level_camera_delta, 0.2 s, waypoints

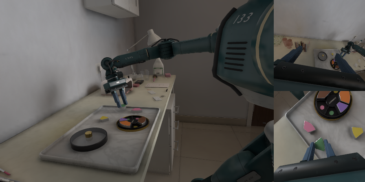R -89 285 803, 29 93 -24, -67 2 -74, 31. L -63 -90 302, -73 47 49, 53 -8 85, 110. Base. Camera 332, -2 27 96, 100 6 0

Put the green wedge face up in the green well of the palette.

R503478490500536501490 L500500500 B500500500
